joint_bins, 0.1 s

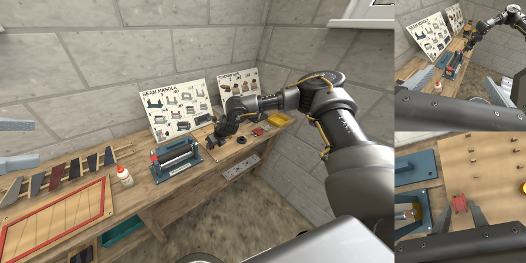R joints 103 38 -119 108 -52 -15 -39, 586 -246 860, 39 11 -91, 28 -96 0, 40. L joints 168 73 -126 142 -34 23 -56, 375 212 1217, 42 -75 -51, -88 -47 -3, 110. Torso joints 672. Base. Head -17 40. Camera 131 -25 1378, 73 -22 -65, -29 -96 0

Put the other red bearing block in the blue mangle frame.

128 128 128 128 128 128 128 1 128 128 128 128 128 128 128 255 128 128 128 128 128 128
